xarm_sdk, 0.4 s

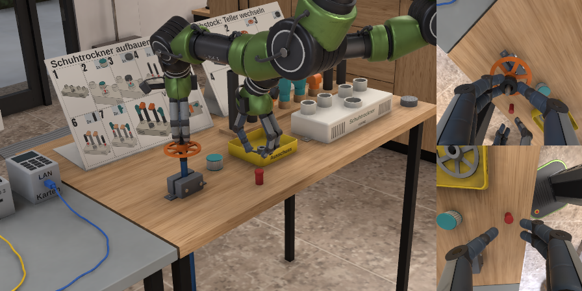R 388 -154 92, -6 3 -100, -92 38 7, 35, tips 0 -27 145, 12 26 146, -12 25 147. L 547 -85 145, -3 9 -100, 30 -95 -9, 18, tips 0 19 144, 12 -16 145, -12 -16 146. Base. Camera 90 1125 685, 27 -87 -41, -96 -27 -5
right.set_servo_cartesian([387.8, -154.1, 91.5, 176.0, 0.4, -112.2])
right.set_gripper_position(239)
right.move_thumb(0.0, -27.0, 145.2)
right.move_index(11.5, 25.6, 146.4)
right.move_middle(-11.5, 25.5, 146.6)
left.set_servo_cartesian([547.2, -85.4, 145.1, -174.8, -0.1, 17.8])
left.set_gripper_position(124)
left.move_thumb(0.0, 19.5, 144.2)
left.move_index(11.5, -15.7, 145.5)
left.move_middle(-11.5, -16.4, 146.1)
base.move(0.0, 0.0, 0.0)

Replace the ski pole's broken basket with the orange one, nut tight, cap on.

right.set_servo_cartesian([387.8, -154.0, 91.5, 176.0, 0.4, -112.2])
right.move_thumb(0.0, -27.1, 145.1)
right.move_index(11.5, 26.1, 146.4)
left.set_servo_cartesian([546.2, -85.1, 138.9, -174.7, 0.1, -32.1])
left.set_gripper_position(20)
left.move_thumb(0.0, -7.4, 132.2)
left.move_index(11.5, 5.3, 136.5)
left.move_middle(-11.5, 9.8, 133.1)
base.move(-0.1, -0.1, 0.0)
